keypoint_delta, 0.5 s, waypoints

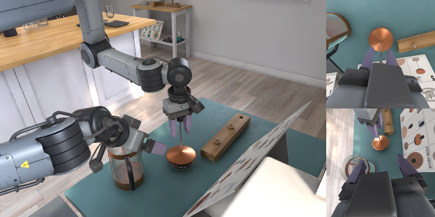R -68 422 507, 43 71 57, 80 0 -60, 94. L 29 490 640, 0 100 0, 92 0 39, 38. Base. Camera 636, -3 53 85, 100 6 0

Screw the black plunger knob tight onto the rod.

R500500500 L500502501448500512553500486 B500500500
